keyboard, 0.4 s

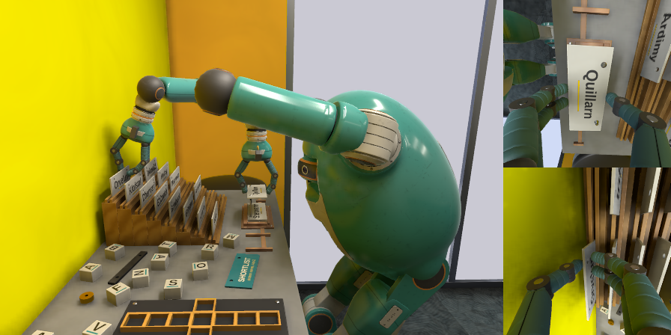R -355 243 967, -37 93 0, 93 37 1, 11, tips 0 -15 146, 12 14 146, -12 14 146. L 13 320 1017, 0 100 -1, -100 0 -1, 54, tips 0 36 145, 12 -35 146, -12 -35 147. Base. Camera 414, 0 24 97, 100 1 0

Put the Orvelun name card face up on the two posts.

R> x9 thumb 0 5 0 index 0 -5 1 middle 0 -4 1 L> f16 s1 j1 x2
